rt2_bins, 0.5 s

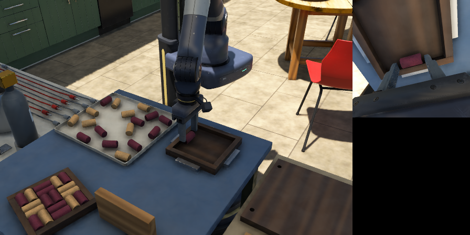R 351 -382 41, 0 0 -100, 27 -96 0, 58. Base. Camera 1019 -954 692, -65 51 -56, 63 77 -3

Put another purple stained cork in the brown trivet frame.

0 83 125 156 128 128 105 120 128 128 128
